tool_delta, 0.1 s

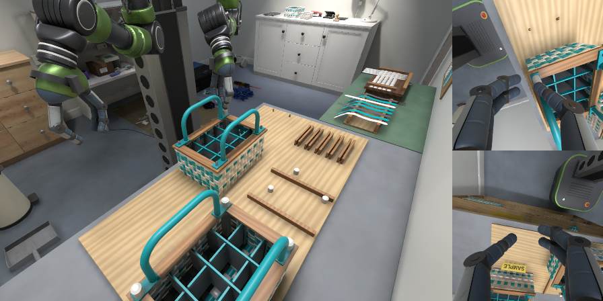R -320 274 408, 0 100 0, 38 0 92, 34, tips 0 -26 146, 12 25 147, -12 25 147. L -20 325 637, -5 98 -17, 45 -13 -88, 21, tips 0 19 147, 12 -19 147, -12 -19 147. Base. Camera 1273, -2 64 77, 100 3 0

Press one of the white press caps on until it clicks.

R500499500500500500501t500500500i500501500m500501500 L498502490503500500499t500499501i500500500m500500500 B500500500
